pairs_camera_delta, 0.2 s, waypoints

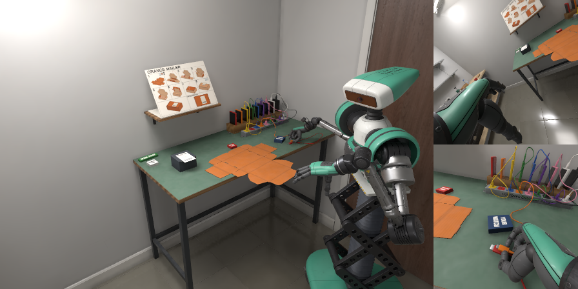R 524 -18 2146, -38 91 16, -49 -34 80, 2, tips 18 35 106, 18 59 107, 6 45 65, -10 42 58, -21 41 53. L 355 153 1150, -19 82 54, 83 43 -36, 96, tips 15 12 123, 21 -106 124, 4 -106 125, -13 -107 122, -28 -104 102. Base. Camera 1763, -4 -91 -42

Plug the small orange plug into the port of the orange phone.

R: position x=-3 y=+4 z=+0 rotation rx=-0.3 ry=+0.5 rz=+0.7 grip=-2 thumb thumb_x=+0 thumb_y=+2 thumb_z=-1 index index_x=+1 index_y=-4 index_z=-2 middle middle_x=+0 middle_y=+0 middle_z=+0 ring ring_x=+0 ring_y=+0 ring_z=+0 little little_x=+0 little_y=+0 little_z=+0 | L: position x=+0 y=+0 z=+0 | base forward=+0 left=+0 turn_left=+0.0
